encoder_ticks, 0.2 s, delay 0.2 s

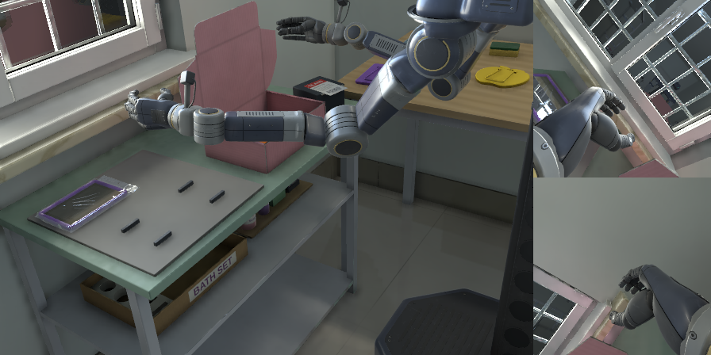R joints 21 34 -17 70 47 -15 54, 741 -232 236, 74 67 0, 67 -74 0, 50, tips 15 14 124, 21 79 125, 4 79 125, -12 80 122, -27 82 109. L joints 2 45 43 60 55 -44 8, 740 342 234, 74 -67 -1, -67 -74 0, 49, tips 15 -15 124, 21 -79 125, 4 -79 125, -12 -80 121, -27 -82 110. Torso joints 558. Base. Camera -271 1224 747, 53 -68 -51, -82 -57 -7
2284,2435,1850,2842,2584,1877,2663,50,15,14,124,21,79,125,4,79,125,-12,80,122,-27,82,109,2071,2558,2534,2736,2675,1551,2140,49,15,-15,124,21,-79,125,4,-79,125,-12,-80,121,-27,-82,110,558,0,0,2048

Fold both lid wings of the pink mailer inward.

2191,2451,1919,2810,2489,1896,2719,50,15,14,124,21,79,126,4,79,125,-12,80,122,-27,82,109,2028,2563,2528,2725,2667,1603,2145,50,15,-14,124,21,-80,125,4,-79,125,-12,-80,121,-27,-83,110,558,0,0,2048
